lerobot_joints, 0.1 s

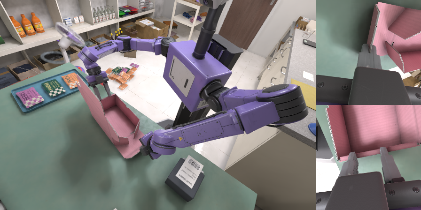R joints 77 43 111 91 -41 -103 -23, 523 -107 899, -12 49 -86, 98 22 -1, 44. L joints 163 39 2 121 -10 -46 33, 444 245 880, 11 -40 -91, 24 -88 41, 2. Torso joints 635. Base. Camera 598 494 1502, -39 -54 -74, -88 46 14
{"right_j1.pos": 77.4, "right_j2.pos": 42.6, "right_j3.pos": 111.1, "right_j4.pos": 90.7, "right_j5.pos": -41.3, "right_j6.pos": -103.4, "right_j7.pos": -22.8, "right_grip.pos": 47, "left_j1.pos": 163.2, "left_j2.pos": 39.4, "left_j3.pos": 2.0, "left_j4.pos": 120.8, "left_j5.pos": -10.0, "left_j6.pos": -45.9, "left_j7.pos": 32.8, "left_grip.pos": 2, "t1.pos": 635.2, "forward.pos": 0.0, "left.pos": 0.0, "turn_left.pos": 0.0}

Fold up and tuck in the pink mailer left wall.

{"right_j1.pos": 81.1, "right_j2.pos": 39.0, "right_j3.pos": 110.2, "right_j4.pos": 86.7, "right_j5.pos": -38.5, "right_j6.pos": -107.2, "right_j7.pos": -23.1, "right_grip.pos": 34, "left_j1.pos": 163.2, "left_j2.pos": 38.9, "left_j3.pos": 2.0, "left_j4.pos": 120.6, "left_j5.pos": -9.9, "left_j6.pos": -45.8, "left_j7.pos": 33.3, "left_grip.pos": 0, "t1.pos": 634.7, "forward.pos": 0.0, "left.pos": 0.0, "turn_left.pos": 0.0}
